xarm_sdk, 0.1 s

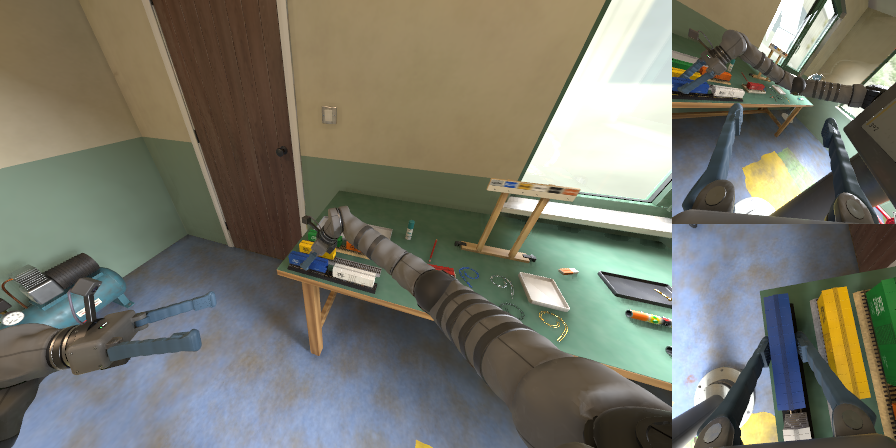R 732 -91 48, 30 41 -86, 81 -58 0, 34. L 408 147 269, 6 -100 -7, -91 -8 41, 124. Camera 105 -24 645, 79 -23 -56, -27 -96 0
right.set_servo_cartesian([732.1, -90.8, 48.4, 180.0, -30.6, 54.4])
right.set_gripper_position(232)
left.set_servo_cartesian([408.3, 147.1, 268.6, 99.7, -65.5, -5.6])
left.set_gripper_position(850)

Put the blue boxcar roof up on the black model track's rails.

right.set_servo_cartesian([731.8, -91.7, 45.4, 179.9, -30.6, 54.4])
right.set_gripper_position(192)
left.set_servo_cartesian([408.2, 147.0, 268.6, 99.7, -65.5, -5.6])
